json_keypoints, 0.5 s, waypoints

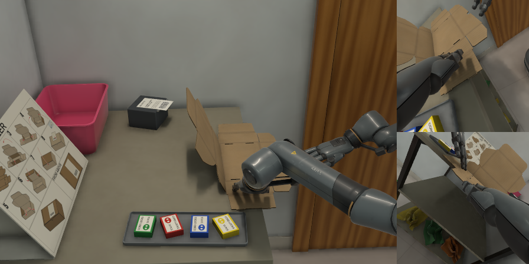R 314 -71 745, 26 12 -96, 85 44 28, 21, tips 59 103 74, 33 143 96, 6 137 116, -22 145 97. L 470 204 781, -2 11 -99, -40 91 11, 29, tips 58 -103 74, 33 -143 96, 6 -155 99, -22 -144 97. Base. Camera 314 1142 1577, 27 -82 -50, -95 -30 -3
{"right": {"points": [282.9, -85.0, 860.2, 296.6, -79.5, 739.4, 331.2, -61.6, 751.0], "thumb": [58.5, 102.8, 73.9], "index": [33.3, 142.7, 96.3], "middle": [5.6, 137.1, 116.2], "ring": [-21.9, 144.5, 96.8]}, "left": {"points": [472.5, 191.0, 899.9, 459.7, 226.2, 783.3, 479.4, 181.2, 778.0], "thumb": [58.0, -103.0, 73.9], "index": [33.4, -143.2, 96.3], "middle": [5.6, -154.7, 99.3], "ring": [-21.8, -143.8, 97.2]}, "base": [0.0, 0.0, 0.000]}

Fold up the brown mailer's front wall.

{"right": {"points": [315.2, -67.2, 851.4, 320.3, -66.0, 729.1, 362.5, -45.4, 740.6], "thumb": [58.4, 103.2, 74.1], "index": [33.3, 142.1, 96.8], "middle": [5.6, 152.8, 101.3], "ring": [-21.6, 144.5, 96.9]}, "left": {"points": [476.3, 188.0, 882.4, 459.0, 225.5, 768.4, 472.4, 195.2, 761.5], "index": [33.3, -143.3, 96.7], "middle": [5.6, -125.3, 122.7], "ring": [-21.6, -145.0, 96.6]}, "base": [0.0, 0.0, 0.001]}
